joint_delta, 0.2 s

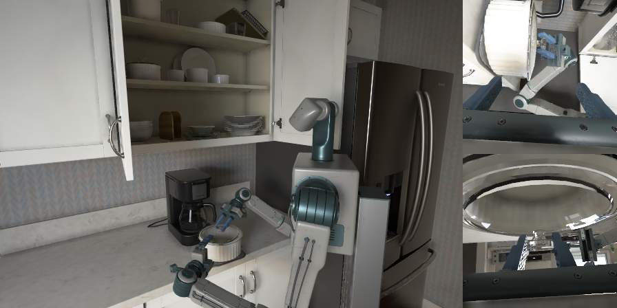R joints 6 20 123 63 -86 143, 500 -170 137, 37 72 -59, -89 46 1, 36. L joints 5 0 103 91 -92 19, 470 32 132, -4 -100 0, 0 0 100, 110. Torso joints 927. Camera 86 943 712, 30 -94 -17, -95 -30 -1

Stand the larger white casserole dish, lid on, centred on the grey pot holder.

R498499501496501496465
